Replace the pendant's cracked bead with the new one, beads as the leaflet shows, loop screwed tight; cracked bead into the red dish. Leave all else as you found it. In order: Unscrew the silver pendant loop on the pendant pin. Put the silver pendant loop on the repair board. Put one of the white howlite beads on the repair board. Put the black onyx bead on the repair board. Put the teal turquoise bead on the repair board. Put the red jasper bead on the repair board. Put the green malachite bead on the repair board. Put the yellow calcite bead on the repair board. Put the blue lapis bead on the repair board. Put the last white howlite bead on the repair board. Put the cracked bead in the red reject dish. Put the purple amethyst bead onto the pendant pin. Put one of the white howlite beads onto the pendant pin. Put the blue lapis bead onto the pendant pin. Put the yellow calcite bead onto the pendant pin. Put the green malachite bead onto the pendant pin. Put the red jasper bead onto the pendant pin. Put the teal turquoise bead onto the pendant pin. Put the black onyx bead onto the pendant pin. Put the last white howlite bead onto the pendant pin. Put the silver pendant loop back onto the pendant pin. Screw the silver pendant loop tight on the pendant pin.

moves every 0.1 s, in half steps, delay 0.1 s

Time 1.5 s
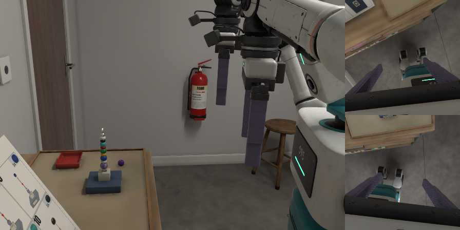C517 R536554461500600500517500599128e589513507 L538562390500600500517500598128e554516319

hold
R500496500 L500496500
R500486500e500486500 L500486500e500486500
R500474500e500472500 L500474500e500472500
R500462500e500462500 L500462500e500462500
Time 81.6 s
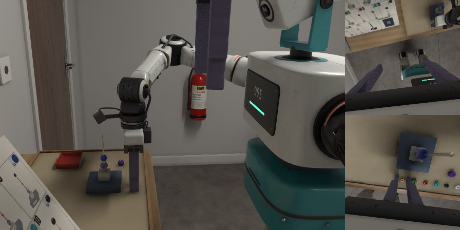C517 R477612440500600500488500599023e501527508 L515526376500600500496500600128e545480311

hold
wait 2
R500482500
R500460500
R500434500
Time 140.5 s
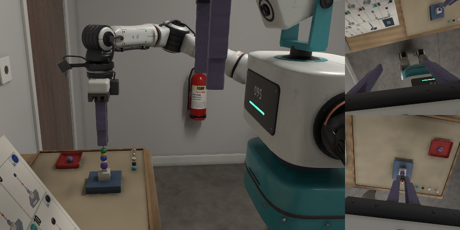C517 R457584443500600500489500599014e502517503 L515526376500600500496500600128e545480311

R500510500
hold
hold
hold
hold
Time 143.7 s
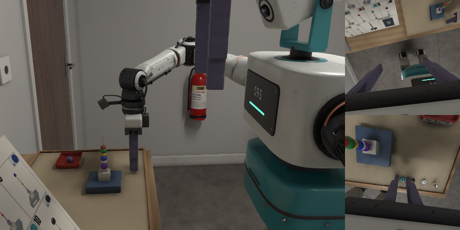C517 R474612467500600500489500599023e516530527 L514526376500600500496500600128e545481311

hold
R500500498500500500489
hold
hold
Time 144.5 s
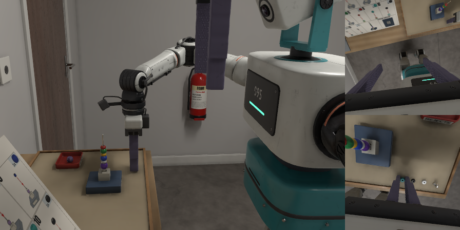C517 R474610467500600500489500599015e516529527 L514526376500600500496500600128e545481311

R498426500
R495402497e506458493
R491394488
R483398476
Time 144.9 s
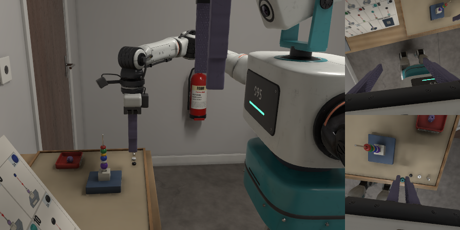C517 R473590465500600500489500599015e518522526 L515526376500600500496500600128e545480311

R471408458
R460422444
R449450429e452464421
R444476422
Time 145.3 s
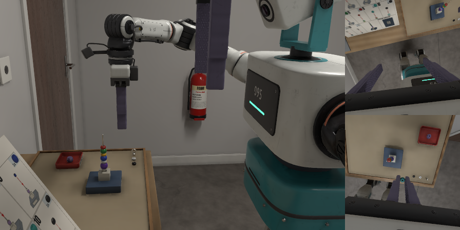C517 R464573453500600500488500599015e509513513 L515526376500600500496500600128e545480311

R454494434
R467504456
R482506479
hold
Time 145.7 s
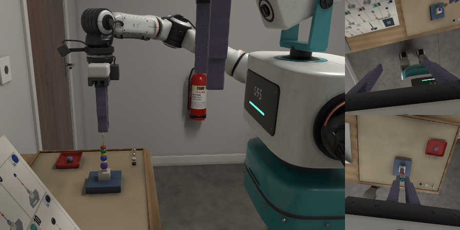C517 R457573443501600500488500599015e503512501 L514526376500600500496500600128e545480311

hold
hold
R500504500
R500508500
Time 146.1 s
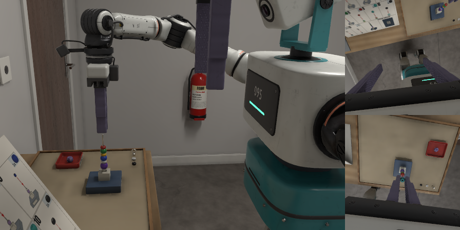C517 R457573443500600500489500599015e503512502 L515526376500600500496500600128e545481311

R500516502
R500522502
R500534500
R500542498500500500508
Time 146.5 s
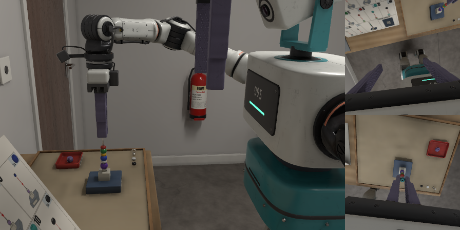C517 R457578443500600500488500599015e502515502 L515526376500600500496500600128e545481311

R500532500
R500514500
R500504500
hold
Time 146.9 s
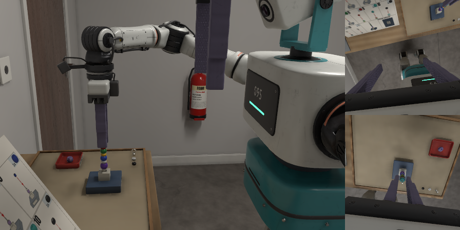C517 R457583443500600500489500599023e502517503 L515526376500600500496500600128e545481311

hold
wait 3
R500488500
R500474500
R500458500
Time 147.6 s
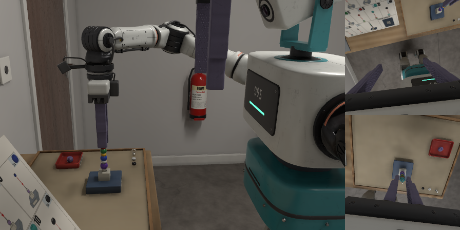C517 R457581443500600500489500599023e502516503 L514526376500600500496500600128e545481311

R500450500e506474491
R502456500
R505468507
R514486530
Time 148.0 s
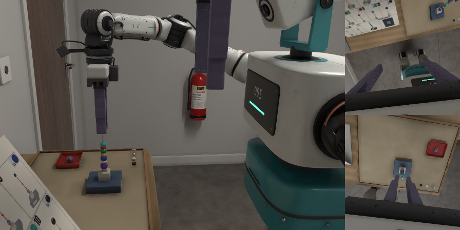C517 R457572443500600500488500599023e504511502 L515526376500600500496500600128e545480311

R525504553
R533524569
R538540576
R539552572
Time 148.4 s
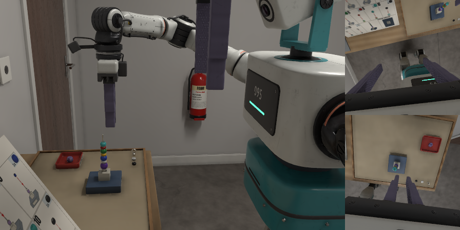C517 R463574456500600500489500599023e511515516 L515526376500600500496500600128e545481311

R534560567e543528561
R529568562
R527576551
R522584540
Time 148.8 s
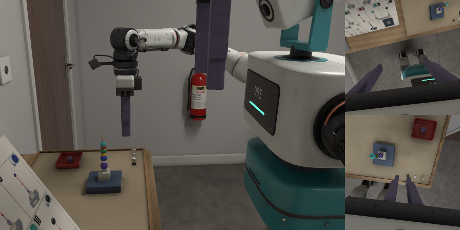C517 R470588470500600500489500599023e520523529 L515526376500600500496500600128e545480311

R512584527
R506566512
R503544503
R502522500
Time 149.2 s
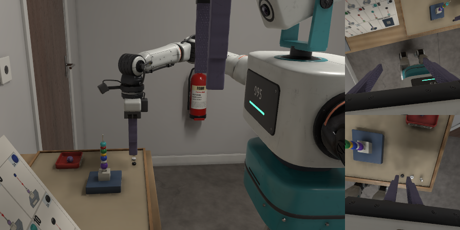C517 R473605475500600500488500599023e522529531 L514526376500600500496500600128e545480311

hold
hold
hold
R500518500
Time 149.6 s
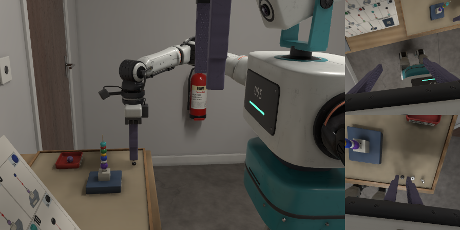C517 R473606475500600500489500599023e522530532 L515526376500600500496500600128e545480311

R500536500e495506497
R500530500
R500514500
hold
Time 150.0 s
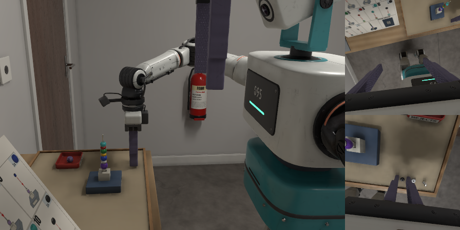C517 R473612475500600500489500599023e521531531 L514526376500600500496500600128e545480311

hold
R500500500500498500487
hold
hold
hold
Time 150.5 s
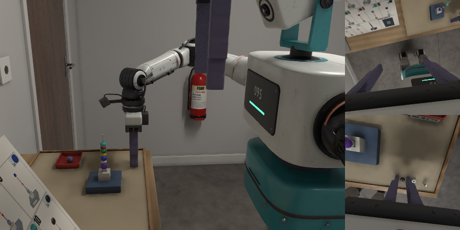C517 R473612475500600500488500599013e521531531 L515526376500600500496500600128e545480311

R500496500
R500482500
R500464500
R500438498
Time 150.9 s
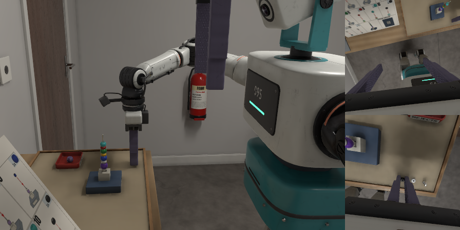C517 R473609475500600500488500599013e521530531 L514526376500600500496500600128e545480311

R497414495
R493406486e495462487
R485408474e485456476
R479416458e472458463
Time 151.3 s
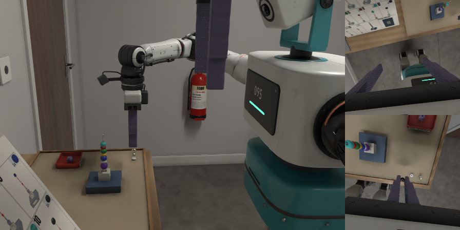C517 R472591473500600500488500599013e521522529 L515525376500600500496500600128e545480311

R474426445e462460450
R466440433
R462454426
R459472419
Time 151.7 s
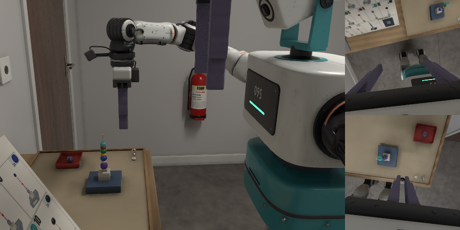C517 R465575460500600500488500599013e511514515 L515526376500600500496500600128e545480311

R459488419
R467498437
R478504460
R490504481
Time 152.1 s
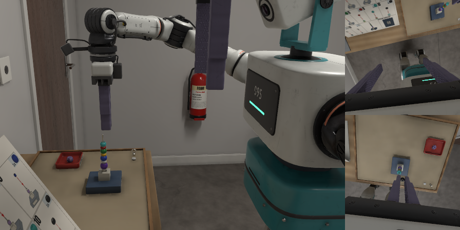C517 R457573444501600500488500599013e503513502 L514526376500600500496500600128e545480311

R497502495
hold
R500500502500502502500
hold
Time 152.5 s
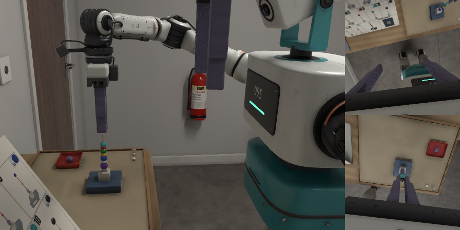C517 R457573443500600500488500599013e503513501 L515526376500600500496500600128e545480311

hold
R500504500
R498510500e500498498
R500516500
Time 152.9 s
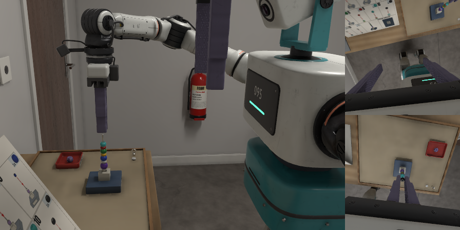C517 R457574443500600500489500599013e503513502 L515526376500600500496500600128e545480311

R500520500
R500524500
R500524500500500500510
R500518500
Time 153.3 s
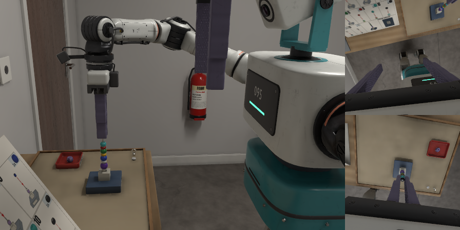C517 R457578443500600500488500599013e502515502 L515526376500600500496500600128e545481311

R500510500
hold
hold
hold
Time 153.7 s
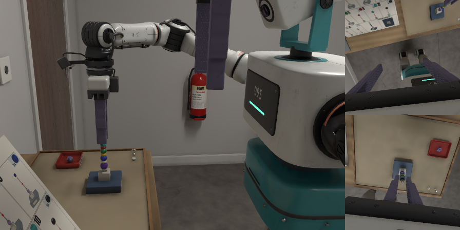C517 R457580443500600500489500599023e502515502 L515526376500600500496500600128e545481311

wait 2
R500474500
R500450500
R502452502
R504468509
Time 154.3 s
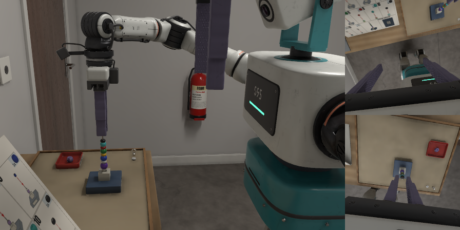C517 R457572443500600500489500599023e503512502 L515526376500600500496500600128e545480311

R511488533
R522504558e527502551
R529524579e539512571
R533540588e544524576
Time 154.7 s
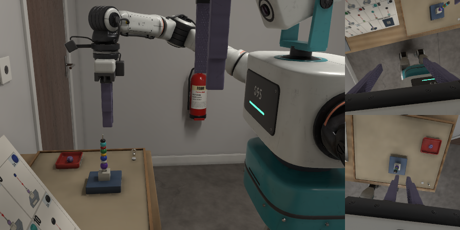C517 R461573455499600500488500599023e509513512 L515526376500600500496500600128e545480311

R531550587
R530556585
R529564580
R527572572
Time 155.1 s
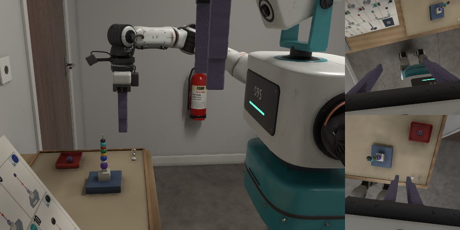C517 R468586474499600500488500599023e520522528 L515526376500600500496500600128e545481311

R522580558
R516586545e527534527
R510572527e513524513
R504548509e503514505
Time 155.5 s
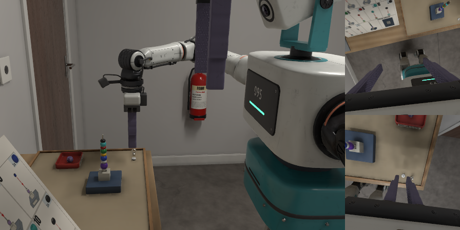C517 R472603484500600500488500599023e526530535 L515526376500600500496500600128e545481311

R500524500
hold
R500500500
hold
R500502500
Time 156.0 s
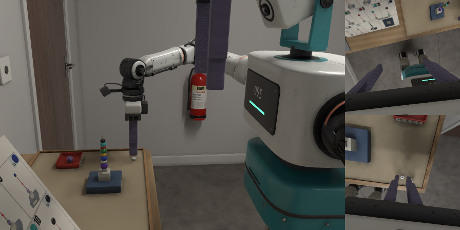C517 R472606484500600500488500599023e526530535 L515526376500600500496500600128e545480311

R500520500
R500536500
R500528500
R500512500
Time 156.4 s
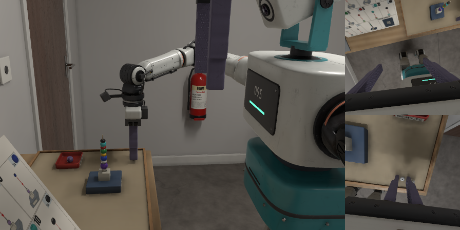C517 R472612484500600500489500599023e526532535 L514526376500600500496500600128e545480311

hold
hold
R500500500500500500488
hold
hold
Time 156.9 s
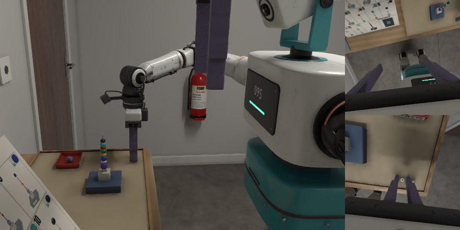C517 R472612484500600500489500599017e526532535 L515526376500600500496500600128e545480311

hold
R500498500
R500482500
R500460500
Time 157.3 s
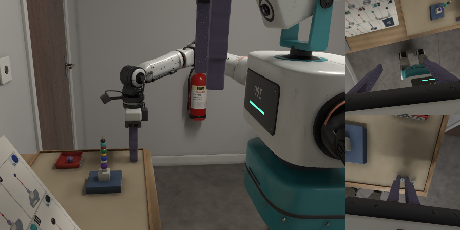C517 R472610484500600500489500599014e526532535 L514526376500600500496500600128e545480311

R499432496
R495408487
R490404471e484458480
R484410455e471452467
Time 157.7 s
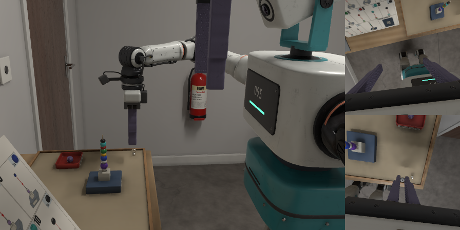C517 R471595482499600500489500599014e526528534 L515526376500600500496500600128e545480311

R477422439
R472434426
R468446417
R467458410
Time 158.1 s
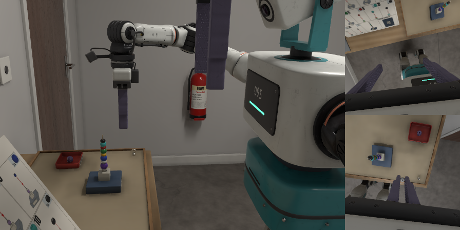C517 R465577465500600500488500599014e514517521 L515526376500600500496500600128e545480311

R466472406e450472421
R467484410e455478420
R473496430e467490439
R482504453e478498460
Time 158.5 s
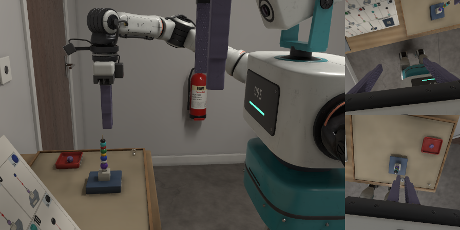C517 R458573446501600501489499599014e504512504 L514526376500600500496500600128e545480311

R491504477e492498482
hold
hold
hold
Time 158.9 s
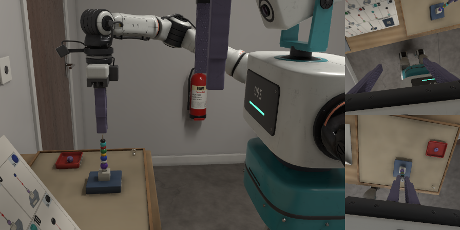C517 R457573443500600500489500599014e503512501 L515526376500600500496500600128e545481311

hold
hold
R498504500
R498508500
R500514500
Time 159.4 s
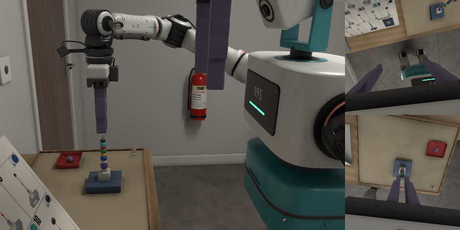C517 R456574443500600500488500599014e503512502 L515526376500600500496500600128e545481311

R500520500
R500518500
R500512500500500500509
R500506500
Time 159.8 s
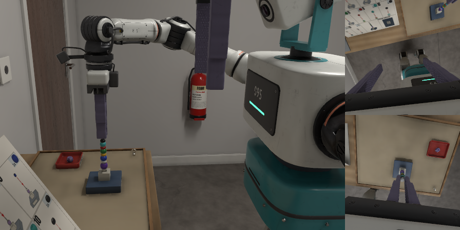C517 R456577443500600500488500599014e503514502 L514526376500600500496500600128e545481311

R500506500
hold
hold
hold
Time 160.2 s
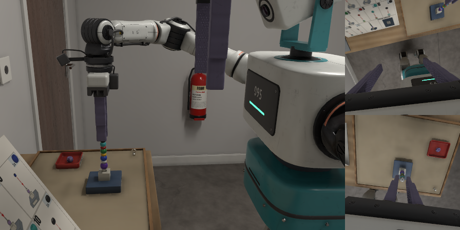C517 R456578443500600500488500599023e502514502 L515526376500600500496500600128e545481311

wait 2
R500482500
R500464500
R502462502
R504470509
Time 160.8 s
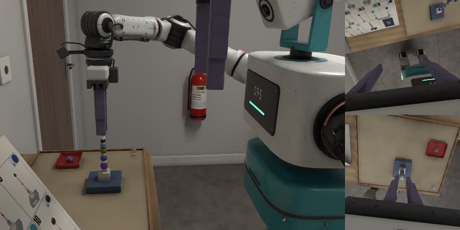C517 R457572443500600500488500599023e503512502 L515526376500600500496500600128e545481311

R508486528
R515502551
R520518572
R524528583e540516569
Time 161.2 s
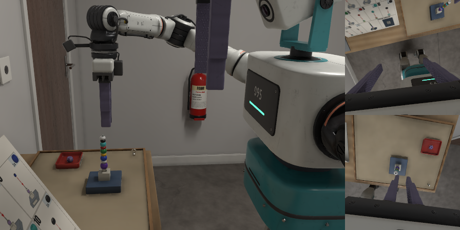C517 R460572454499600500488500599023e508513511 L515526376500600500496500600128e545481311

R525536586
R524540583
R524546582
R525550580
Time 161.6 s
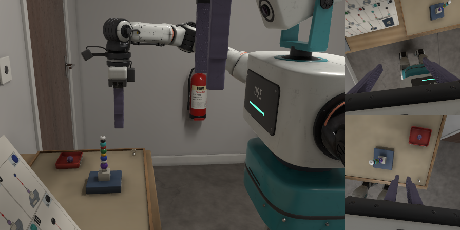C517 R465581473499600500488500599023e518520526 L515526376500600500496500600128e545481311

R521556577
R521560570
R519568562
R515570551e533528526
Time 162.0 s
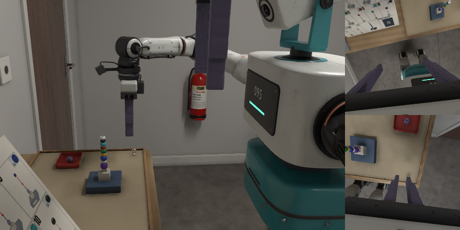C517 R470595488500600500488500599023e528528536 L515526376500600500496500600128e545481311

R507558530e516516512
R504540511
R502520502
hold
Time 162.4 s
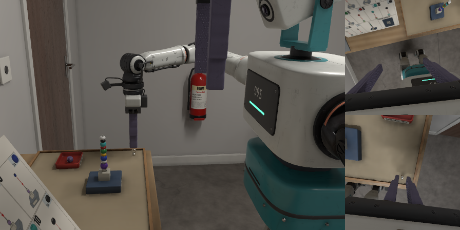C517 R471604492500600500488500599023e531531538 L514526376500600500496500600128e545480311

hold
R500518500
R500534500
R500528500
